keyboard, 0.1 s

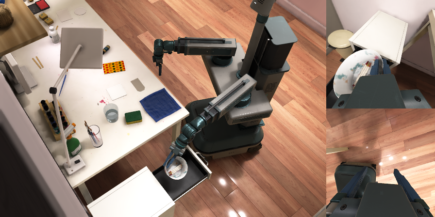R -7 1805 1542, 0 100 0, -22 0 97, 80. L 43 1727 772, -50 67 -54, -85 -27 45, 10. Camera 2432, 1 83 56, 100 -1 0

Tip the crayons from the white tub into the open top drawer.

R> a1 f10 L> f10 x4
